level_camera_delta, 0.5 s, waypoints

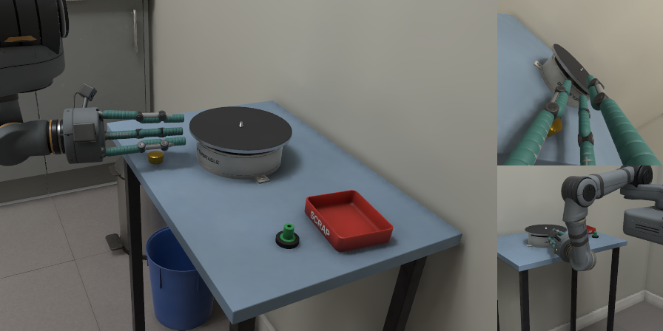R -106 412 865, 97 -2 23, -2 -100 -1, 34. Camera 477, 4 48 87, 100 -7 0

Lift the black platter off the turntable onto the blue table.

R524503506500500500500
